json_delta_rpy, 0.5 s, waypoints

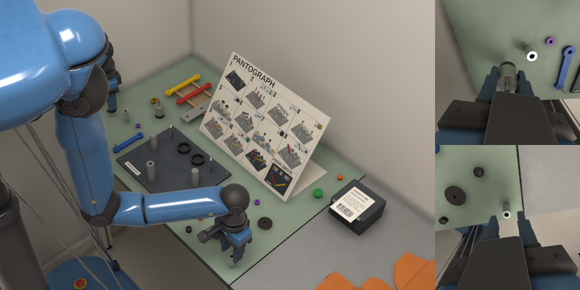R 322 -406 857, 0 0 -100, -1 -100 0, 36. L 430 315 853, 0 0 -100, -26 -97 0, 34. Base. Camera -290 -1011 2146, 47 51 -72, 74 -67 0

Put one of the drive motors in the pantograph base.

{"right": {"position": {"x": -0.3, "y": -0.2, "z": 0.0}}, "left": {"position": {"x": 23.0, "y": -99.7, "z": 44.2}, "rotation": {"roll": -0.3, "pitch": -0.1, "yaw": 4.2}, "grip": 0.00}, "base": {"forward": 0.1, "left": 0.0, "turn_left": 0.0}}
